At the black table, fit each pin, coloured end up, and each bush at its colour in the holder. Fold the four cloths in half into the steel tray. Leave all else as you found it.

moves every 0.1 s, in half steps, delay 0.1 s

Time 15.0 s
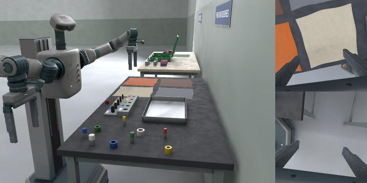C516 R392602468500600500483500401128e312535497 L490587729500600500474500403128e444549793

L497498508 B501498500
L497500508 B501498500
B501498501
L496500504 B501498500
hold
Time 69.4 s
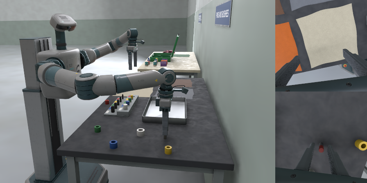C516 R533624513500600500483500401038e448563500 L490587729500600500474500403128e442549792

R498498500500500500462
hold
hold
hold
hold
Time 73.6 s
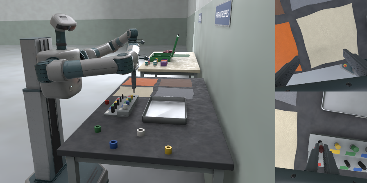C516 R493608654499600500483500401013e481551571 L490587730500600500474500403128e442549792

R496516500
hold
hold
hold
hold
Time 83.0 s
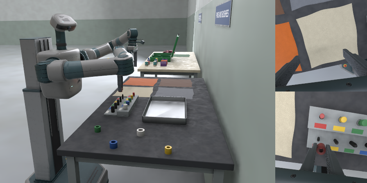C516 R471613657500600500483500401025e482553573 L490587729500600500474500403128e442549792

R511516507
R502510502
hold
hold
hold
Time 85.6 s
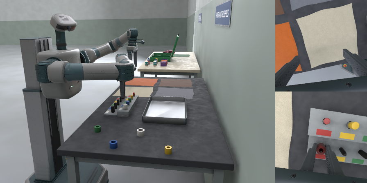C516 R474626658500600499483499401025e482561574 L490587729500600500474500403128e442549792

R498512498
R498512498
R498498498
hold
hold
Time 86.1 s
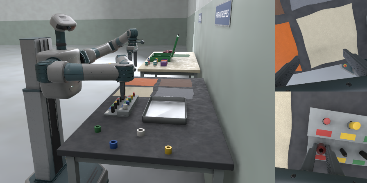C516 R474627658501600500483500401025e482562574 L490587729500600500474500403128e442549792

hold
hold
hold
R498498498500500500519
hold
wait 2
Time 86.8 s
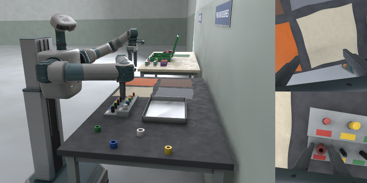C516 R474627658500600499483500401044e482562574 L490587729500600500474500403128e442549792

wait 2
R498484498
R498468498
R498440498
R499420494
R507414469
R518420438
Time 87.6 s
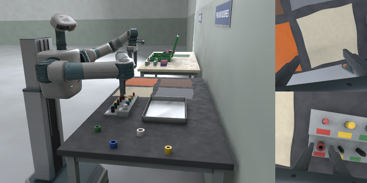C516 R474620658500600499483500401044e482558574 L490587729500600500474500403128e442549792

R529446403
R535470380
R540488368
R541494363
R541496361
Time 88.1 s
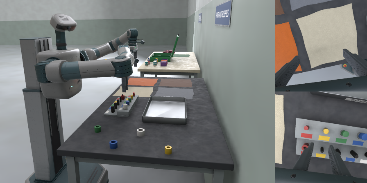C516 R480609641501600500483500401044e480553557 L490587729500600500474500403128e442549792

R541498361
R541498361
R543498361
R543498361
R543498361498500500503
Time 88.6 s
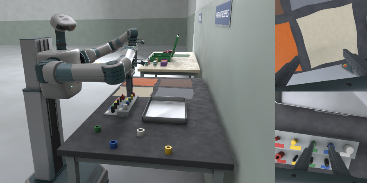C516 R488609614500600500483500401044e471555531 L490587729500600500474500403128e442549792

R541498361
R541498361
R541498361e435504414
R543498361
R543498361
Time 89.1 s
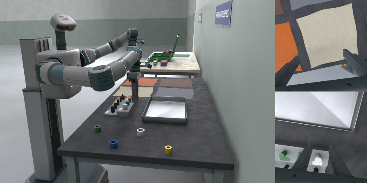C516 R497609586500600500483500401047e459557512 L490587729500600500474500403128e442550792

R543498361500500498503
R541498361
R541498359
R541498361
R541498361e461498466
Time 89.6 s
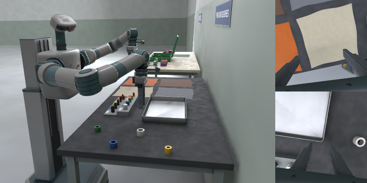C516 R507609559500600500483500401050e448558499 L490587729500600500474500403128e442550792

R543498361e465496471
R543498361e476492480
R543500361
R541500361
R543498361
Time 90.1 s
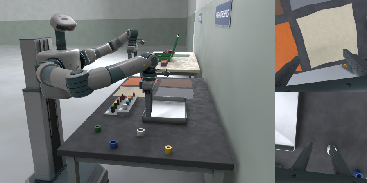C516 R516609532500600500483500401050e441558494 L490587729500600500474500403128e442550792

R543496361
R543496363
R543498363
R541498365
R540502370e546484536
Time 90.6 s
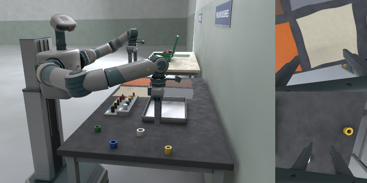C516 R524609504500600501483501401050e441557494 L490587729500600500474500403128e442550792

R535516386e550490539
R529534409e548500544
R520548438e537514533 Le506496497
R512554463
R506546483
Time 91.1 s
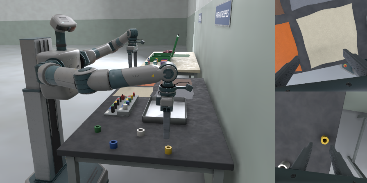C516 R531614483500600501483501401050e449557500 L490587729500600500474500403128e442550792

R499538492
R498524498500500500500
hold
hold
hold
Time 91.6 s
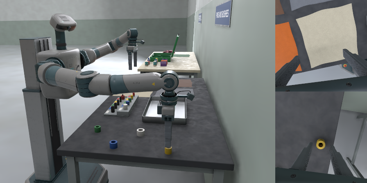C516 R532621480500600500483500401050e449560501 L490587729500600500474500403128e442550792

hold
R498504500
R498512500
R498524502
R498534502
R498538502
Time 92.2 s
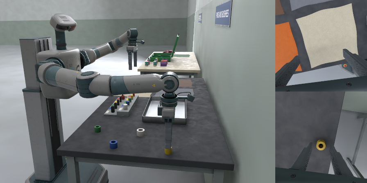C516 R533623480500600500483500401050e450561501 L490587729500600500474500403128e442550792

R498534500
R498526500
R498518500
hold
hold
